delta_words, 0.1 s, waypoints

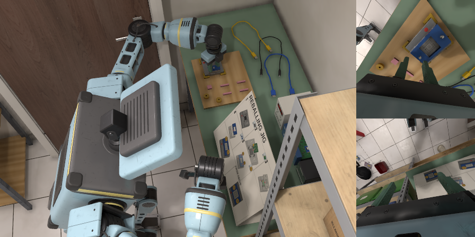R 4 1265 481, 0 100 0, -2 0 100, 110. L 40 1436 1162, -1 100 1, 76 0 65, 35. Base. Camera 2363, -7 85 53, 100 9 0

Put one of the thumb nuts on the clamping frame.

R right 0 L right 2 down 3 near 21 ccw 13
